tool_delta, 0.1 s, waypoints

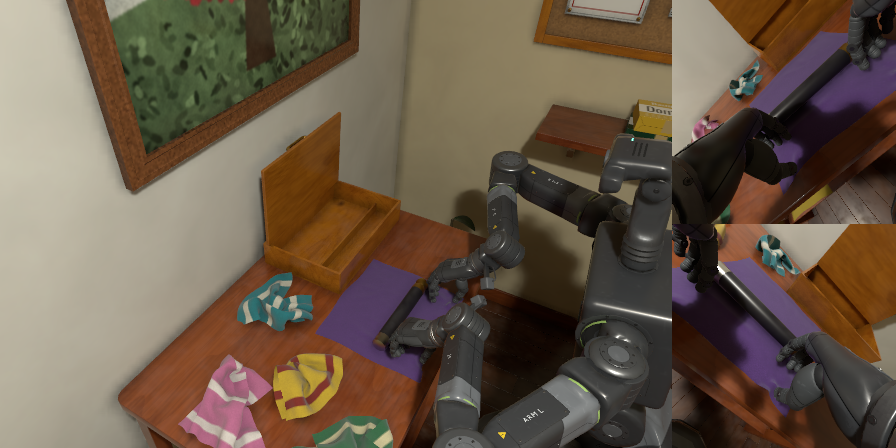R 289 952 890, -2 100 1, -93 -2 37, 37, tips 8 21 124, 26 74 127, 1 73 128, -14 74 123, -29 74 111. L 185 952 719, -2 100 2, 76 3 -65, 36, tips 13 -21 125, 23 -71 127, 3 -72 127, -13 -72 123, -29 -73 110. Camera 982, 0 62 78, 100 0 0

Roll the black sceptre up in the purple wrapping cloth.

R499504502500500501517t504491500i496507498m502509498r501507499l501509499 L499496502500500498518t501509499i498491498m501491498r501491499l501492499
